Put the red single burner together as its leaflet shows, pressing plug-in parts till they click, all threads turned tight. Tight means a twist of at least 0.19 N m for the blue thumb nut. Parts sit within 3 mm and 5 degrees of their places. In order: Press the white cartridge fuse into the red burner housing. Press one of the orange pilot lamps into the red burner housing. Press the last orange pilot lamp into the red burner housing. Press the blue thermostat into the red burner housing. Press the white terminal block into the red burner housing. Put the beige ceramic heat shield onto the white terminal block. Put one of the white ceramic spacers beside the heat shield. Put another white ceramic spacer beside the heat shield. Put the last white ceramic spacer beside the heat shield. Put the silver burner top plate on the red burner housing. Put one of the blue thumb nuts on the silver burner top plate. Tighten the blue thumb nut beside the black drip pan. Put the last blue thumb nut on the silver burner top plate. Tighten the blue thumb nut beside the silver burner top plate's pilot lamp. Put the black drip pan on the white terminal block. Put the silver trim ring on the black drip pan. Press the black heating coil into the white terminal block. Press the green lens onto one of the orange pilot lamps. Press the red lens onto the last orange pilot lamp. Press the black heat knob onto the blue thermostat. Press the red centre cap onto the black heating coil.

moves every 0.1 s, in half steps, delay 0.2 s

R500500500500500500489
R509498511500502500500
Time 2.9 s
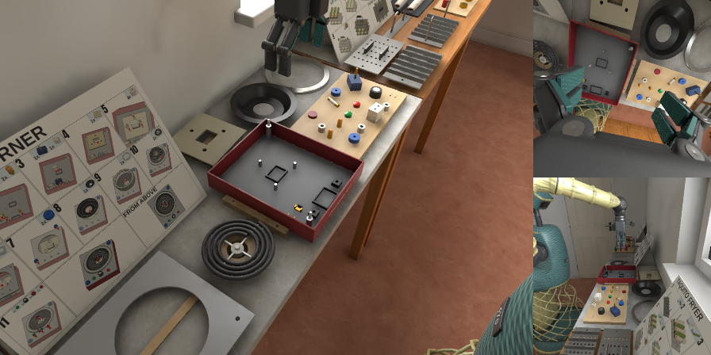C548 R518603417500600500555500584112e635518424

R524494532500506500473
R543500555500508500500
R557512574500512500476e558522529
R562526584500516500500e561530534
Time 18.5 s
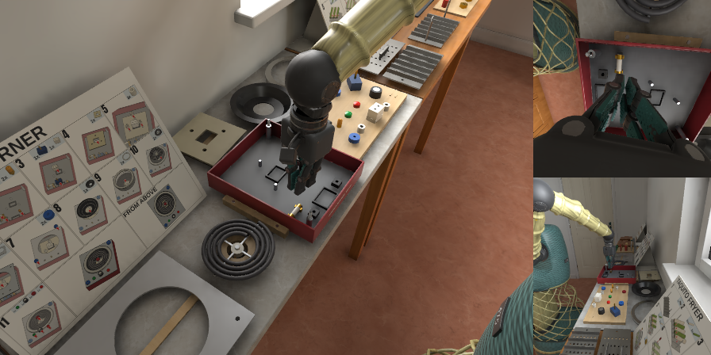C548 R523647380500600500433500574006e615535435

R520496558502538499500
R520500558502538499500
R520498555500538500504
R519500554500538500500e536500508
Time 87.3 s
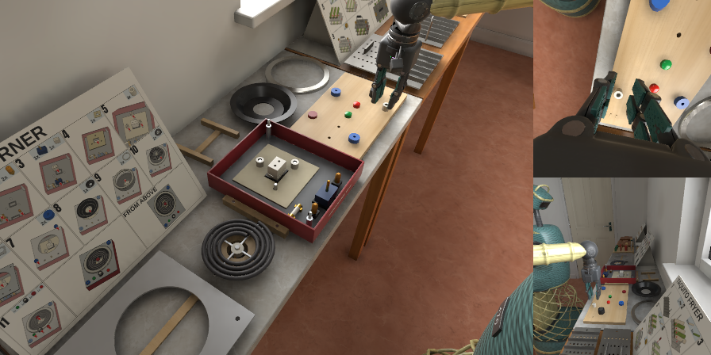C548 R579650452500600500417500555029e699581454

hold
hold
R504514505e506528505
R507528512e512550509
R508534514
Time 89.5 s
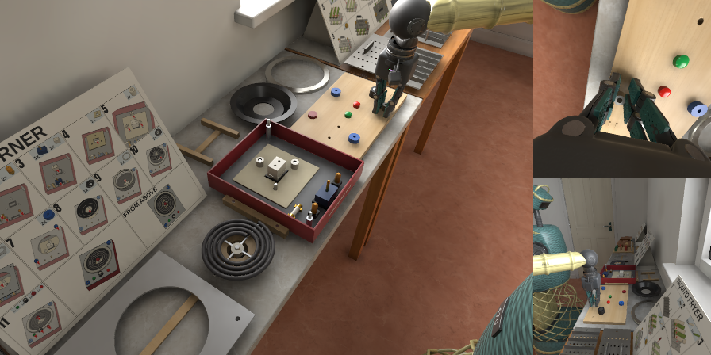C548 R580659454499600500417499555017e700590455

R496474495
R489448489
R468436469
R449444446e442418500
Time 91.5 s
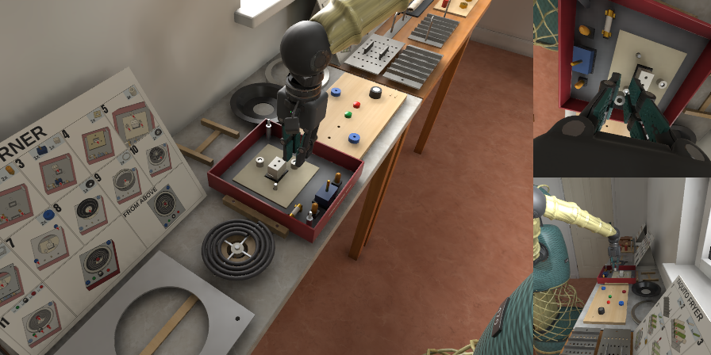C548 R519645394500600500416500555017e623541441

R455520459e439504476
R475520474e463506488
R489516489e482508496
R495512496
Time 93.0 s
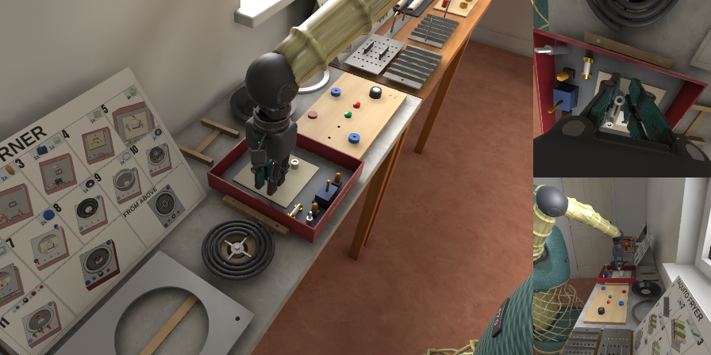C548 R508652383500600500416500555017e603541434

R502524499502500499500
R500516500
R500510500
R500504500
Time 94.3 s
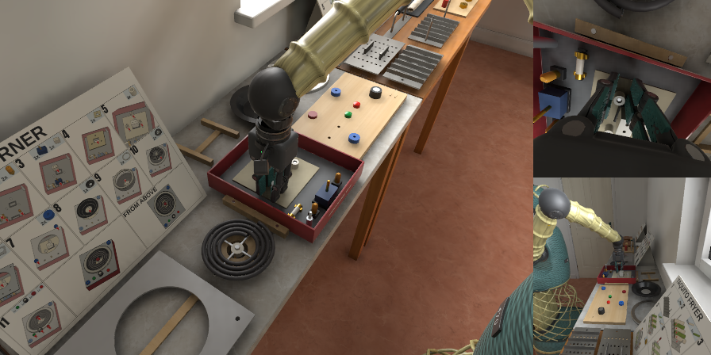C548 R508659384500600500417500555023e601543435

R499472498e512496503
R494444492500500500505e516486498
R475432474
R452440451500500500507
R434460434e438484452
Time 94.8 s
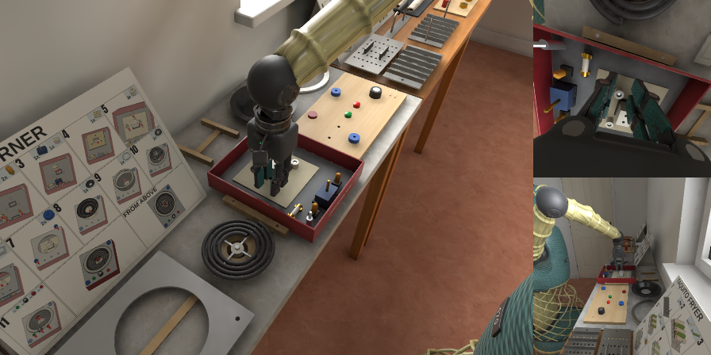C548 R507651383500600500417500555028e603542435

R425478426500500500504e423496449
R424492424e416504446
R421498424500500500505e416506443
R422500421e418508439
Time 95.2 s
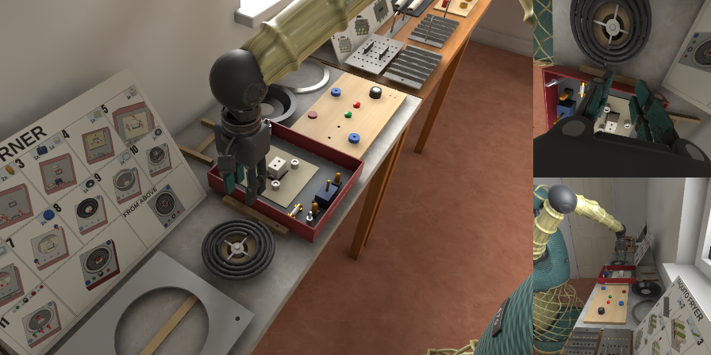C548 R493644369500600500417500555037e592538425

R422500421498500501504e421512437
R423500423e427516438
R423500423498500501505e428518436
R421502424e429520434
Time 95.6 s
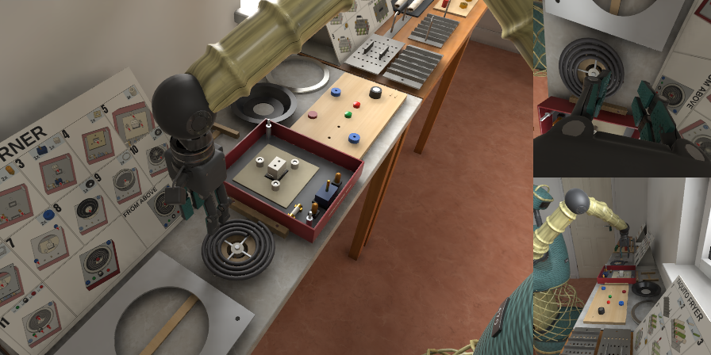C548 R476643352501600500417501555047e574540412

R421500424e430524432
R423504423e434528430
R424508425e437532428
R428518429e439538431
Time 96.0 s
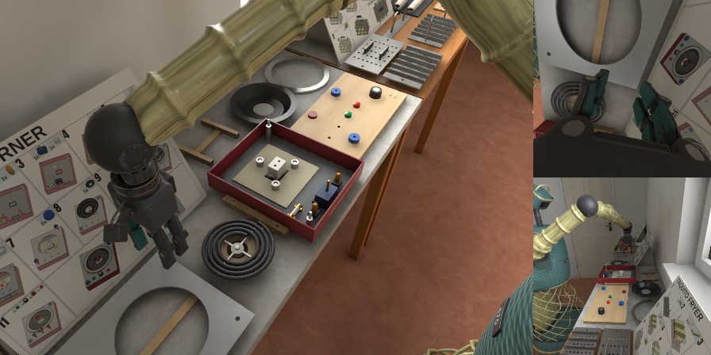C548 R460644336501600500417501555052e558545397

R438526439e448538439
R460532460e463532458
R477530480e479524479
R491522495e491514495
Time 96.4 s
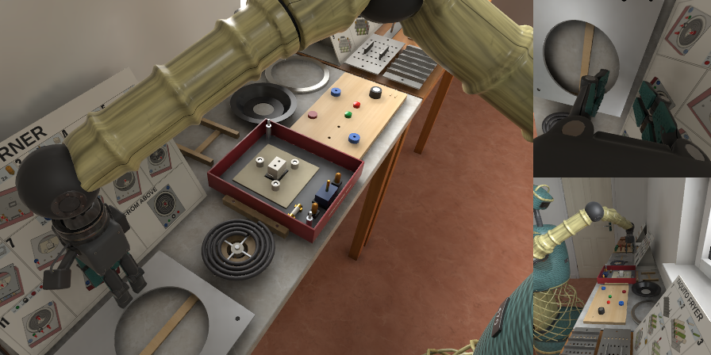C548 R445649321501600500417501555052e543554380

R497512500e497504500
R500506500e498502501
hold
hold
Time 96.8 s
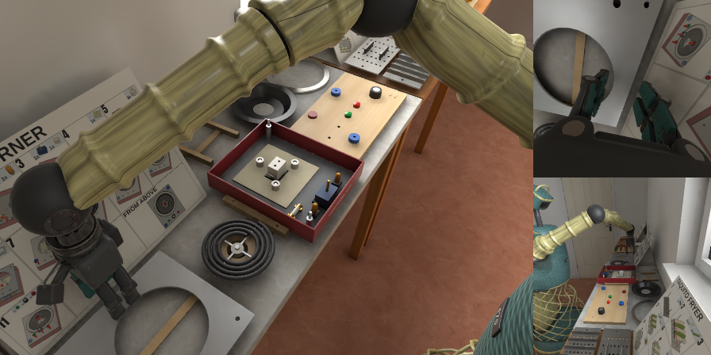C548 R443652320500600500417500555052e542556379

hold
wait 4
R501500502
hold
hold
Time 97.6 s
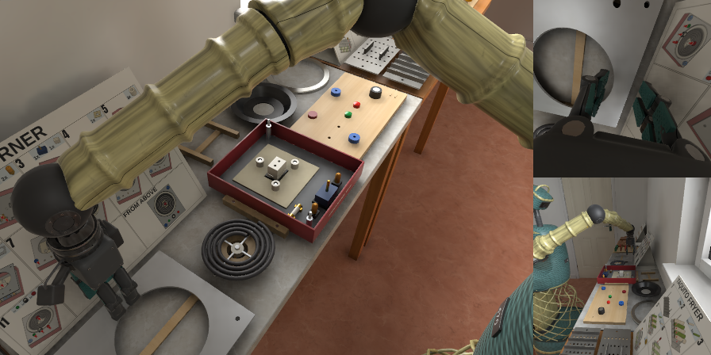C548 R443652320500600500417500555052e541556379

hold
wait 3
R505512506
R508526514
R507534512500502500500
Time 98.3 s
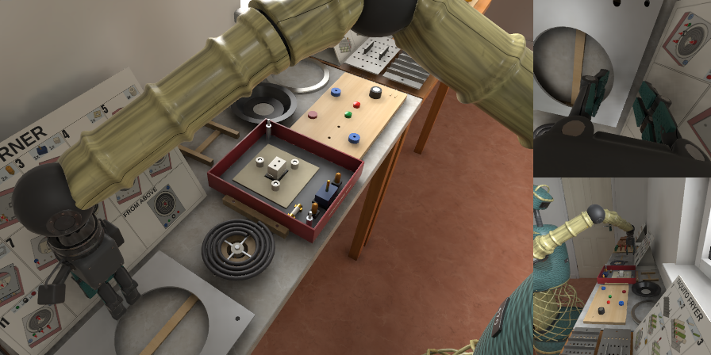C548 R444652320500600500417500555052e542556380

R503532508
R502524503
R501514502
R500508500
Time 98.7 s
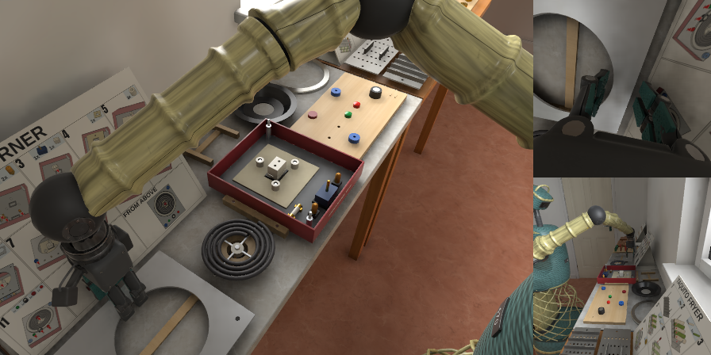C548 R445659323500600500417500556052e541558381

hold
hold
R500500500501500502470
hold
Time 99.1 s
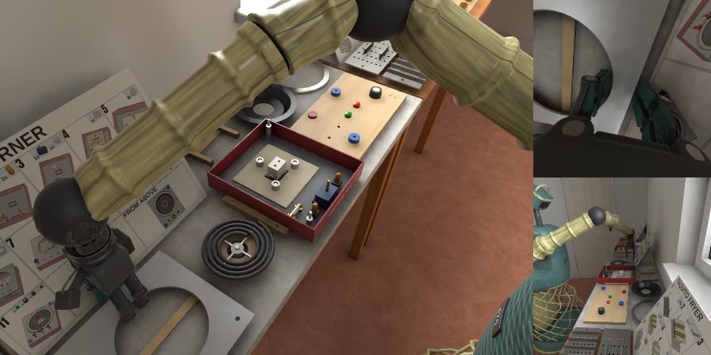C548 R445661323500600500417500556052e541559381

hold
hold
hold
hold
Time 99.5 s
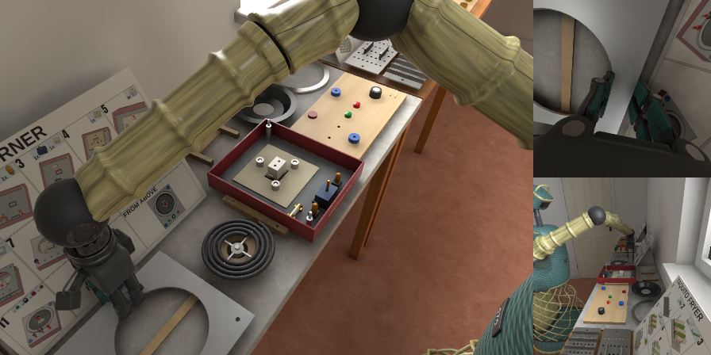C548 R445661323500600500417500556034e541558381

R500474500e505494506
R501444502500498500500
R501416504499488498500
R503406510498476497500
R508418524498468497500e524484532
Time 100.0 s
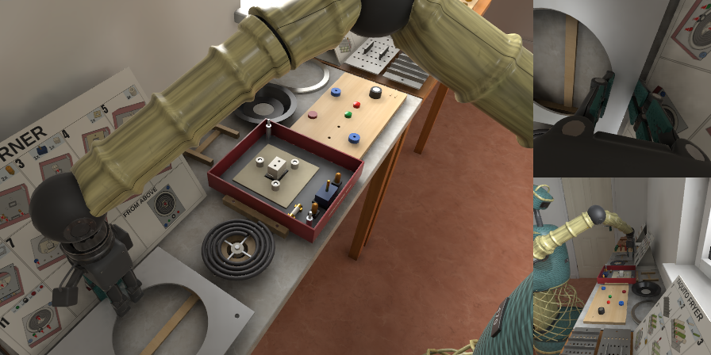C548 R445656323499600501417498555034e542556381

R519440538497466500500
R527464548497466500500
R531478547498466497500
R530490542498466497500
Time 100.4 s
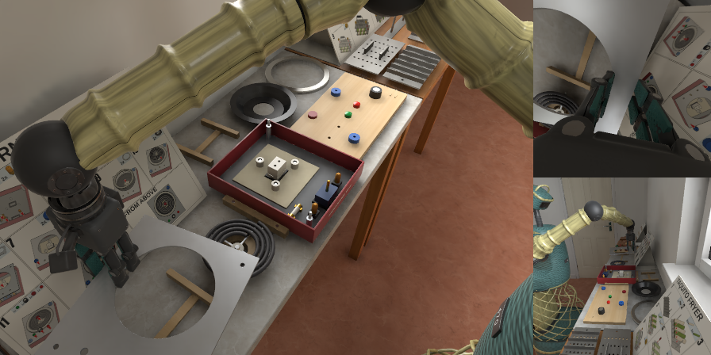C548 R447640328499600501406499535034e548551387

R530494542499466498500
R532496541499466498500e526510550
R535496539498466497500e526512550
R535498536498466497500e527510548
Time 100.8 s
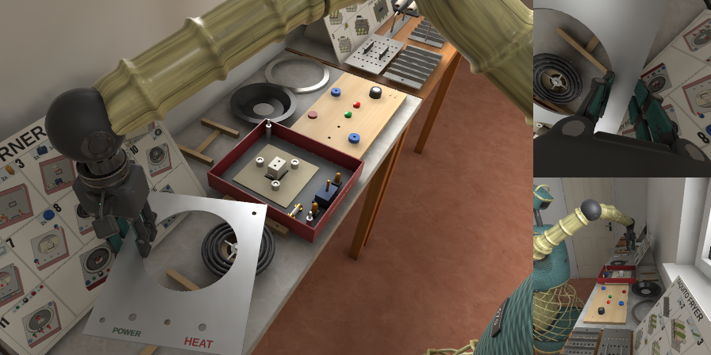C548 R453637337499600500400499509034e554550398

R535498536500466497500e527508545
R538498536500468497500
R541498537499468496500
R542496535499466496500
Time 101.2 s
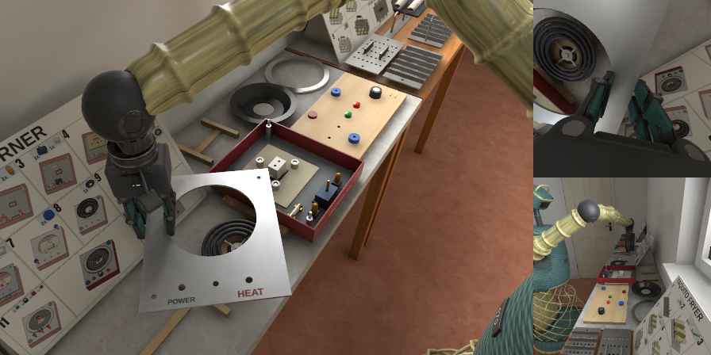C548 R461637346499600500402499482034e561552408

R545496536500466497500
R548496536500466497500e539512548
R550496539499466496500
R554498544499466496500
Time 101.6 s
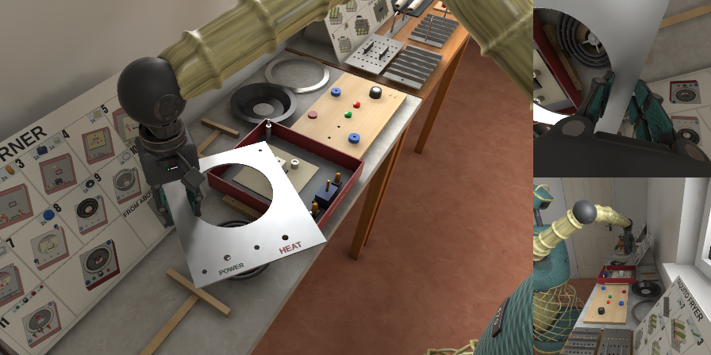C548 R471637355499600500411499454034e571553421

R557496547500466497500
R562496548500466497500e557512552
R563498552500466497500e560518552
R564504557500470497500e562518551
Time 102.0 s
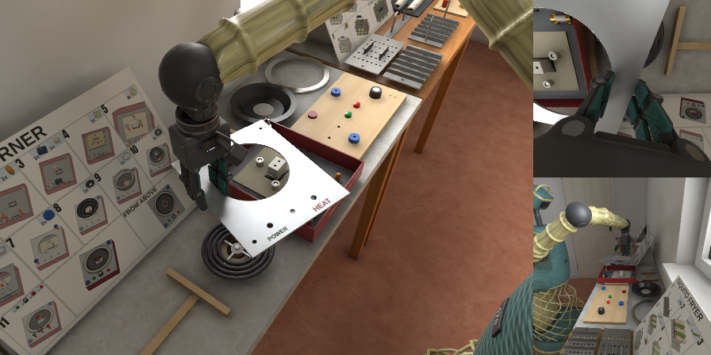C548 R481636363499600500425499434034e580554429

R560504555500474497500
R543506543502484496500
R525508529502494496500
R510508513
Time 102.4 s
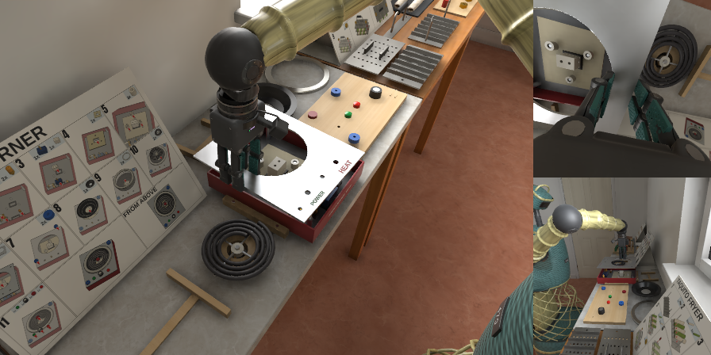C548 R496637376498600499444499417034e596559442

R505506506
R502502503502500496500
R500500500
hold
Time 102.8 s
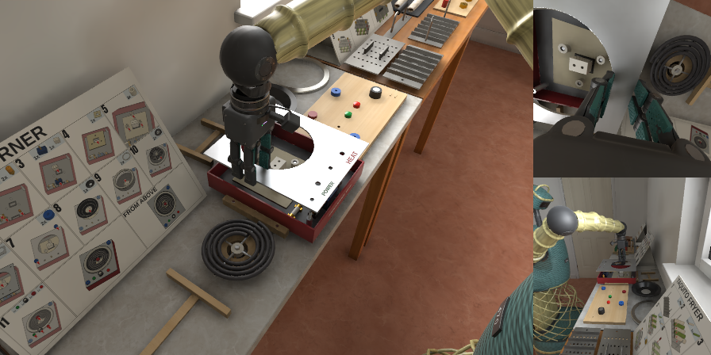C548 R498639379499600499445499416034e598559444

hold
hold
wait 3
R502510499503500498500
R503524498505502496500e490510500
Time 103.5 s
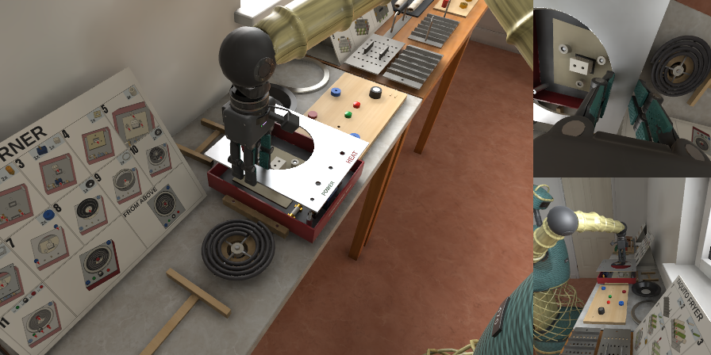C548 R498640379500600500445500416034e598559443

R500530497e488516501
R499530498e491512502
R502528499e493508500
R502526499e493506500
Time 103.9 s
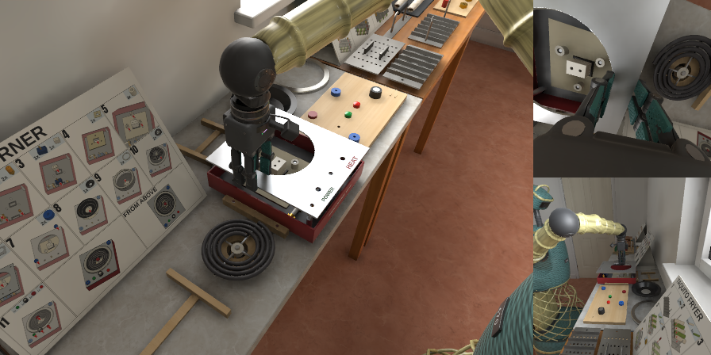C548 R498644379501600501444501417034e596562444

R500518500
R499514498
R502510499
R502506499
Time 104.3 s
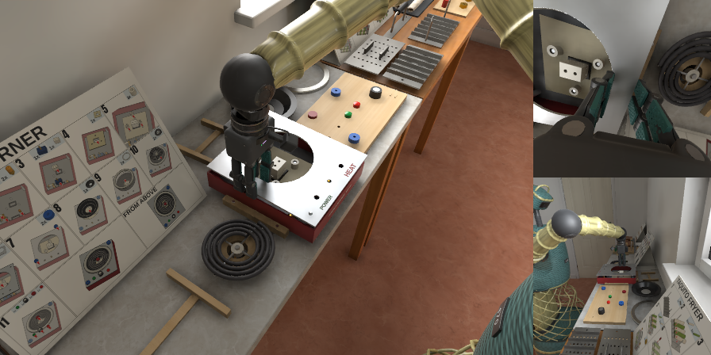C548 R498650379501600504444504417034e594562443

hold
hold
R500498500502500499500
hold
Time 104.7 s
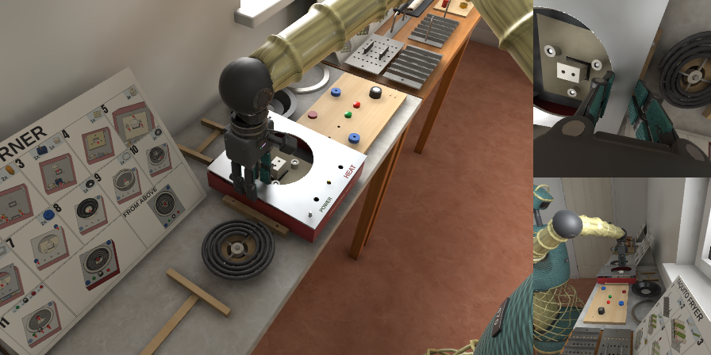C548 R498651379502600503444504417034e594563443

hold
hold
R500500500500500500513
hold
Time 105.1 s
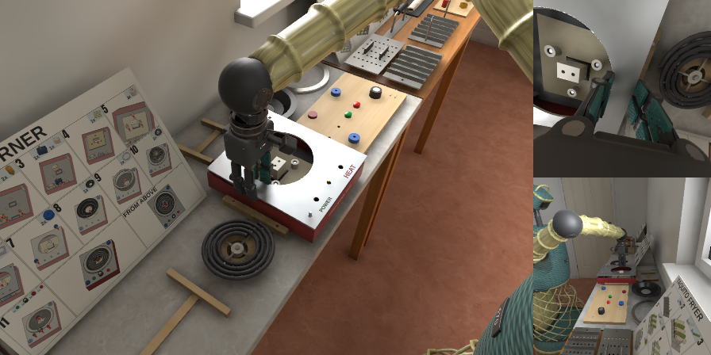C548 R498651379502600503444504417034e594563443

hold
hold
hold
hold
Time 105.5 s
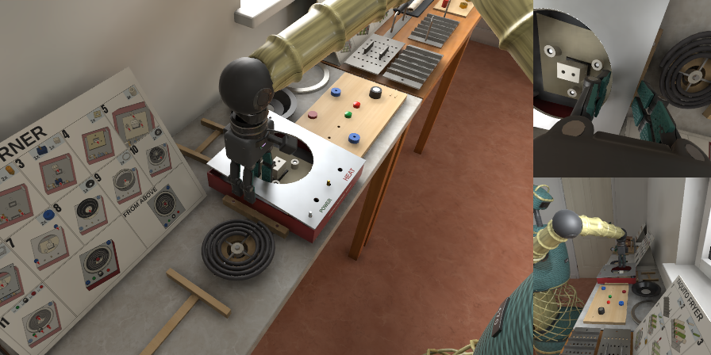C548 R498651379502600503444504417047e594563443

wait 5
R502498499498500507500
R502496499497498512500
R503494500498498514500
R502492499500500510500
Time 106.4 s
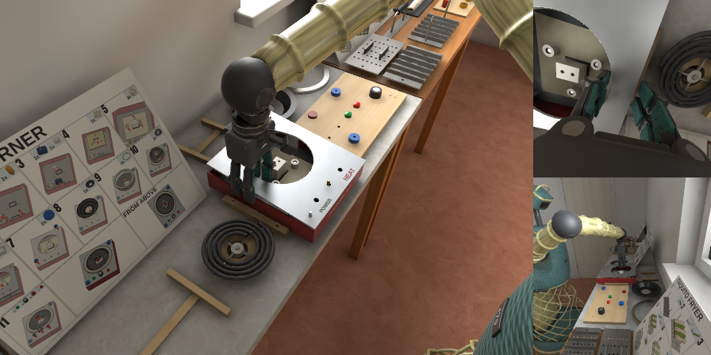C548 R498651379499600502444501417047e595563443

R502494499499500506500
hold
hold
R499502498500500500475
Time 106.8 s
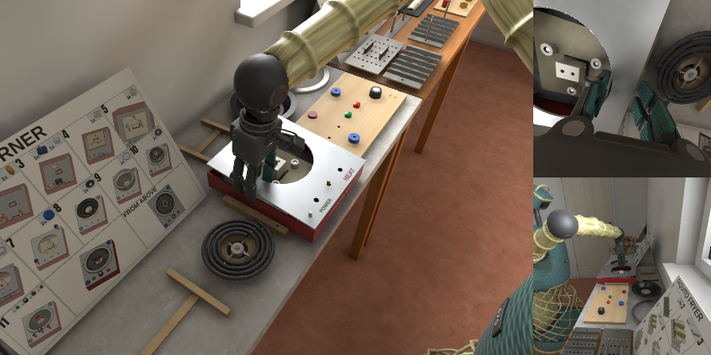C548 R499649379492600502445497417047e599563445

hold
hold
hold
hold
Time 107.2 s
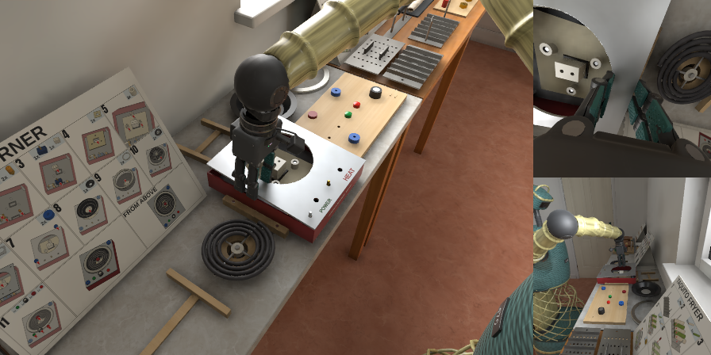C548 R499650379492600502445497417034e599563445

hold
R499500498500498500500
hold
hold
R499498498
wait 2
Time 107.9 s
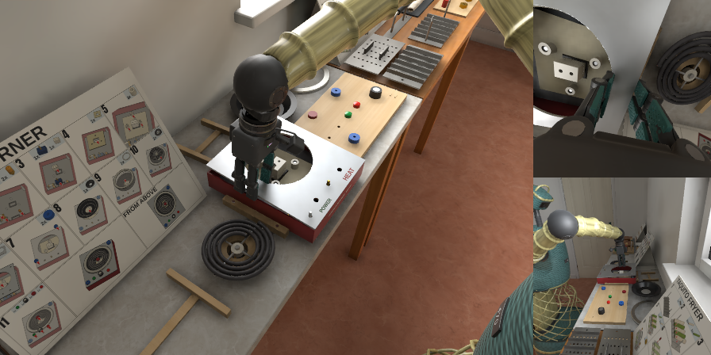C548 R499650379493600501445497416034e599563445

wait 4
R499496498
hold
hold
R502498499
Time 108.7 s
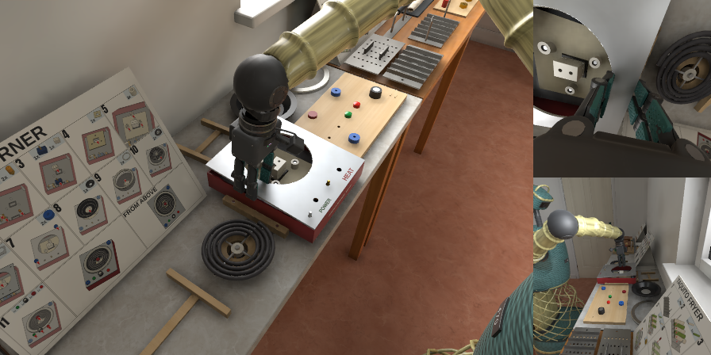C548 R498649378492600501446497416034e599563445

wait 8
R500500500500500497500
R500502500499500496500
R500502500500500493500
R500502500498500491500
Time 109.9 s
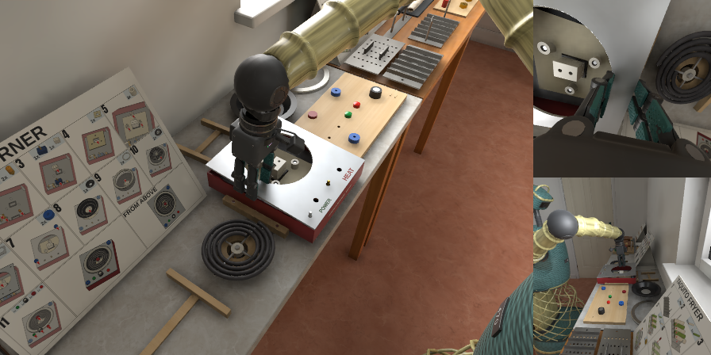C548 R498650378492600501446496416034e599563445

R499502498497500492500
R498502501498500494500
hold
R500498500500500497500
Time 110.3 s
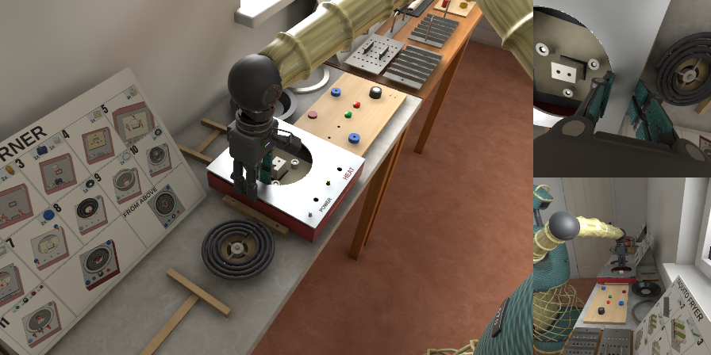C548 R498651378496600498445497416034e597564445

hold
hold
R502498499500498497513
hold
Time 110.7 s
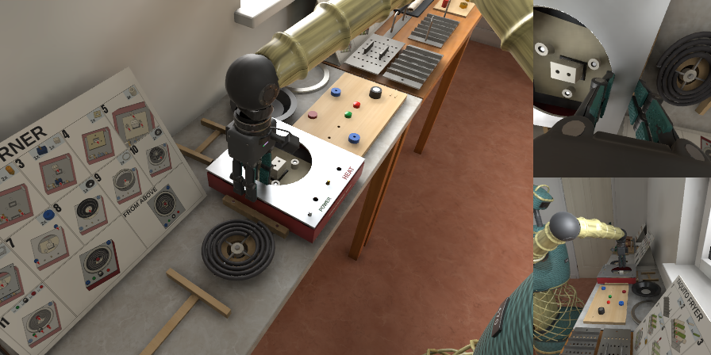C548 R498651379498600497445496416034e597565445

R500498500503500498500
hold
hold
hold
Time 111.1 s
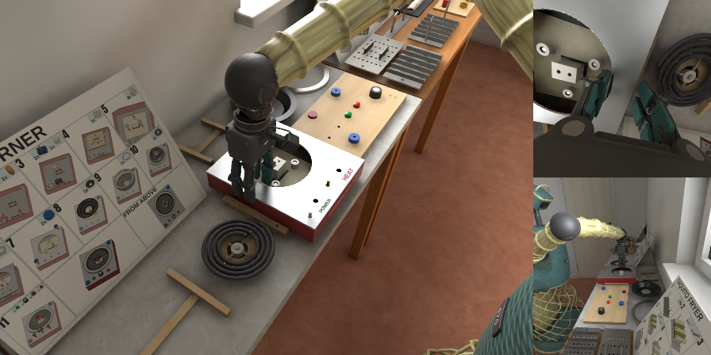C548 R498651379498600498445497416047e597565445

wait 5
R499502498
hold
hold
hold
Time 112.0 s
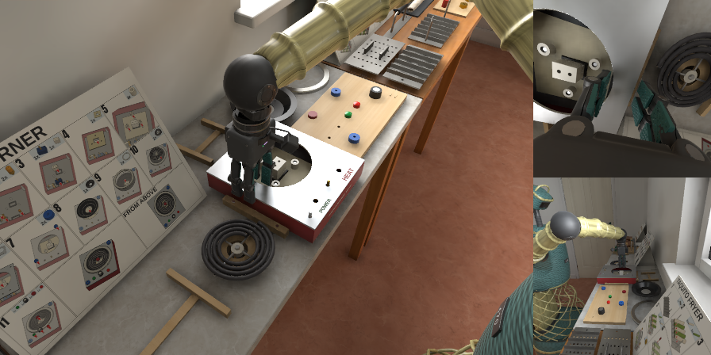C548 R498651379499600498445498416047e596564445

R502498499
R504488502e506504505
R508466504
R522454516500500500497
R548454533500500500497
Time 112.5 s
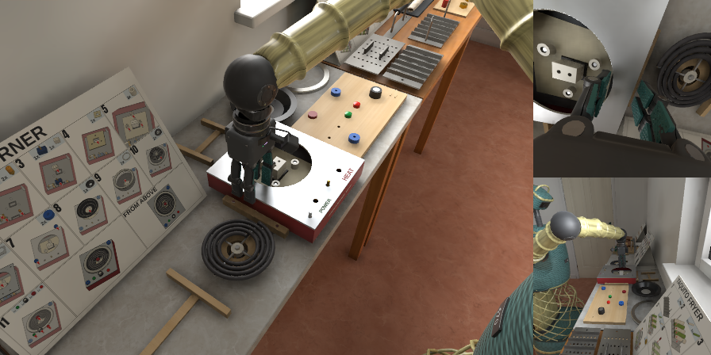C548 R498650379499600498445498416047e597565445

R570468552e587498534
R580480562e598510538
R583492562e598516536
R584498559e597518531
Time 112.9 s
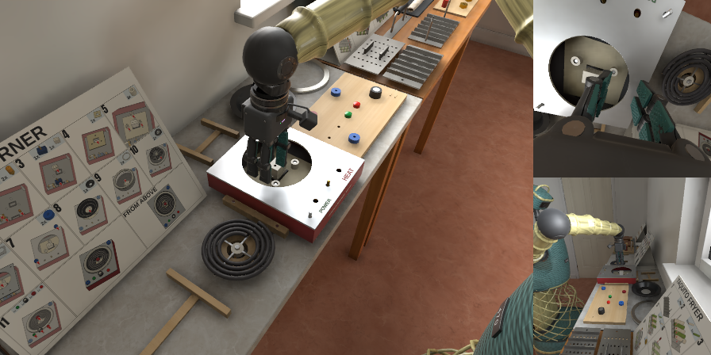C548 R510641387498600498445498416044e615563452

R584500559502500499496e600520529
R585502561e600526524
R583502562e603530522
R585500561502502496500e602532518
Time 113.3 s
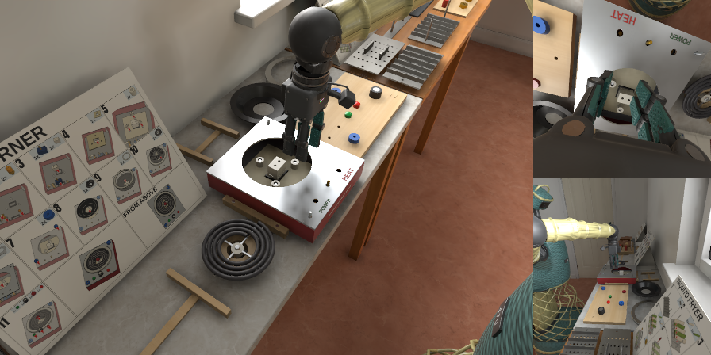C548 R525641399498600498445498416040e631566457

R585502561e601536513
R583506562e603542509
R578516559502500499497e598544506
R569526550502500499497e584548504
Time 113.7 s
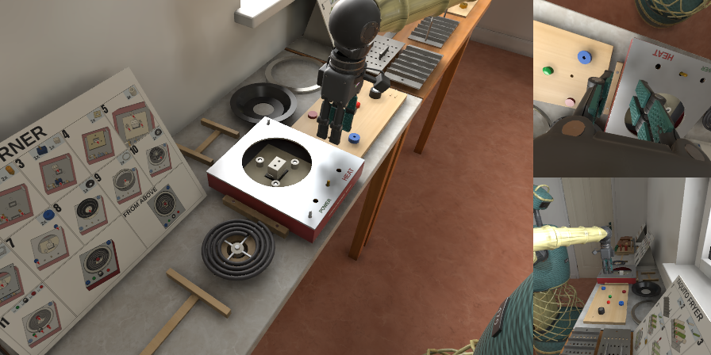C548 R543641412499600499445499417040e654573461

R552532538
R531532521
R513526510
R504516502
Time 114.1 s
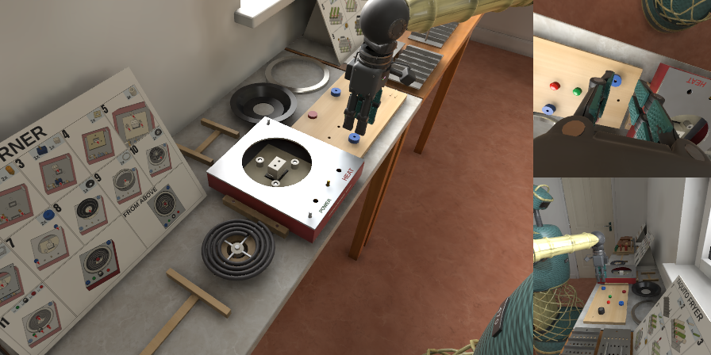C548 R558646423499600499445499417037e673583462

R500510500
hold
hold
hold
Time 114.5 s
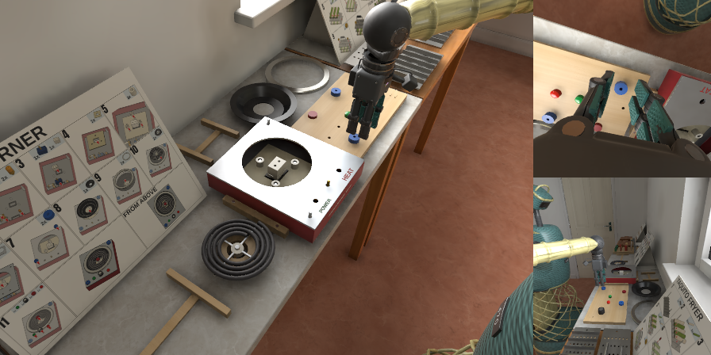C548 R560650424499600500445499417037e674585462

hold
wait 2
R492512503
R485526507
R486534505
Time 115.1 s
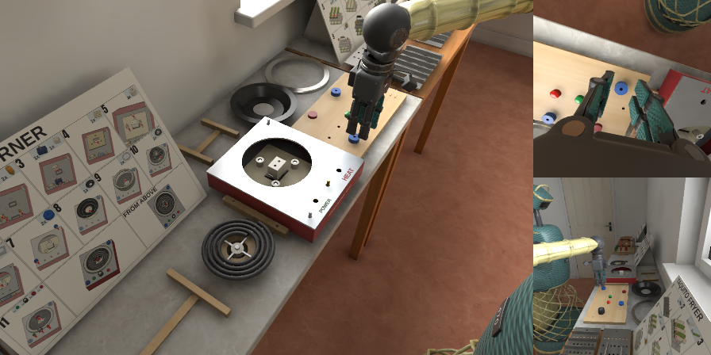C548 R560650424499600500445499417037e674585462

R492532503
R498522501
R499514498500500500500
R499508498
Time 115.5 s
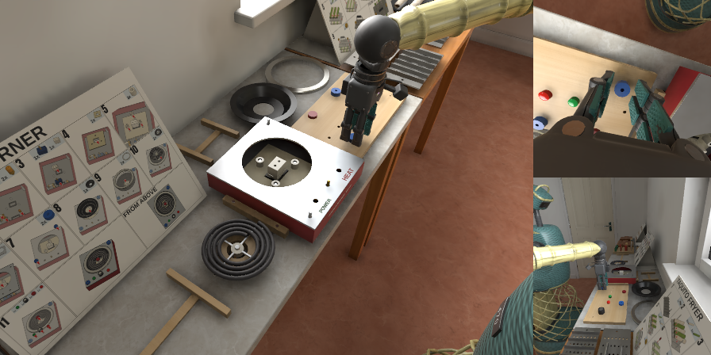C548 R557657426500600500445500417037e671586463

R499506498
hold
R502500499
R502498499500500500478
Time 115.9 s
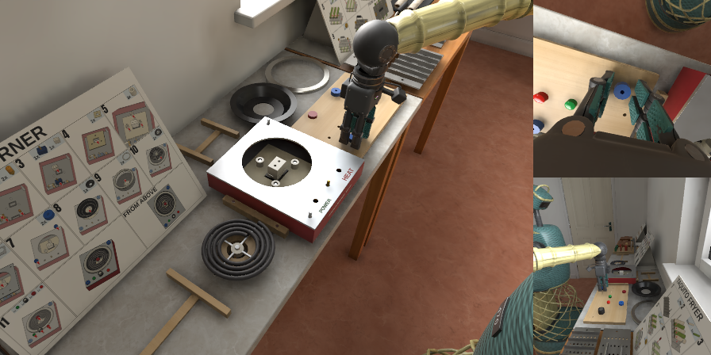C548 R557659426500600500445500417037e671586463

hold
hold
hold
hold
